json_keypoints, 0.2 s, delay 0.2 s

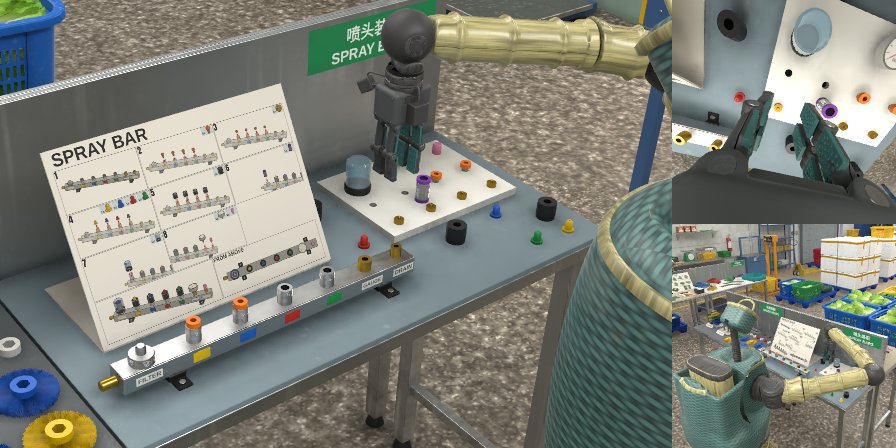R 697 -214 120, 0 0 -100, -14 -99 -1, 38. Base. Camera -344 1092 1050, 56 -63 -54, -72 -69 4
{"arm": {"points": [696.9, -214.2, 240.1, 701.4, -185.0, 120.2, 693.4, -242.2, 119.9]}, "base": [0.0, 0.0, 0.000]}

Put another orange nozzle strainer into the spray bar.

{"arm": {"points": [713.0, -313.8, 233.9, 717.7, -285.2, 113.9, 709.6, -342.3, 113.9]}}
